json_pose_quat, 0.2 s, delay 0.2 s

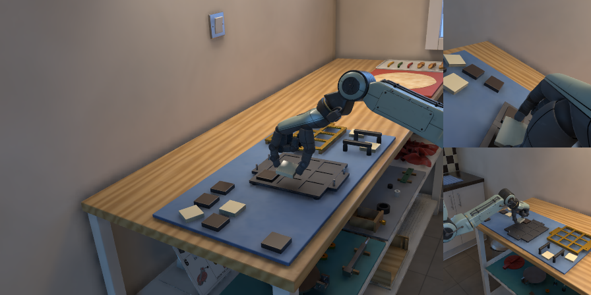R 595 16 75, 13 16 -98, 99 7 14, 27, tips 20 25 149, 20 87 150, 8 54 78, -13 51 69. Camera 101 884 559, 58 -71 -39, -79 -60 -9
{"arm": {"position": [0.595, 0.016, 0.075], "rotation": [0.007, -0.675, -0.731, -0.102], "gripper": 0.027, "thumb": [0.020, 0.025, 0.149], "index": [0.020, 0.087, 0.150], "middle": [0.008, 0.054, 0.078], "ring": [-0.013, 0.051, 0.069]}}

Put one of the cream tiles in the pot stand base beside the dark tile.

{"arm": {"position": [0.594, 0.017, 0.055], "rotation": [0.004, -0.679, -0.726, -0.106], "gripper": 0.012, "thumb": [0.020, 0.031, 0.148], "index": [0.021, 0.081, 0.149]}}
